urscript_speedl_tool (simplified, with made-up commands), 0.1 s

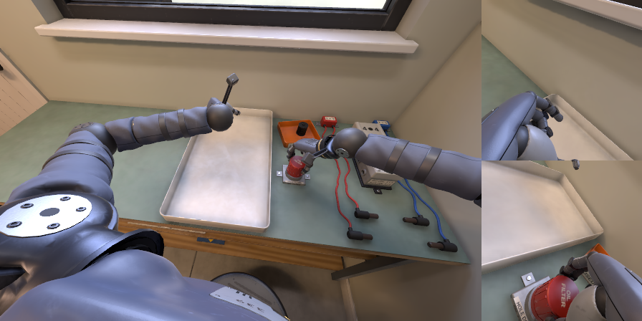R 203 505 389, 0 100 0, -44 1 90, 50, tips 14 14 124, 24 79 126, 6 79 125, -10 41 58, -21 40 53. L -43 408 580, 47 62 63, 80 0 -60, 40, tips 15 -9 125, 15 -84 125, 6 -44 74, -10 -40 66, -21 -40 59. Base. Head 26 51. Camera 579, 0 78 63, 100 0 0

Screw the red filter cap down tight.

right: speedl(in_tool([0.000, 0.000, 0.000, 0.00, 0.01, 1.47]), a=5)
right: rq_move(162)
right: set_thumb([0.000, 0.000, 0.000])
right: set_index([0.000, 0.000, 0.000])
right: set_middle([0.000, 0.000, 0.000])
right: set_ring([-0.009, 0.007, -0.004])
right: set_little([-0.004, 0.010, -0.007])
left: speedl(in_tool([0.000, 0.000, 0.000, 0.00, 0.00, 0.00]), a=5)
left: rq_move(151)
left: set_thumb([0.000, 0.000, 0.000])
left: set_index([0.000, 0.000, 0.000])
left: set_middle([0.000, 0.000, 0.000])
left: set_ring([0.000, 0.000, 0.000])
left: set_little([0.000, 0.000, 0.000])
set_base([0.000, 0.000, 0.00])
set_head([0.00, 0.00])
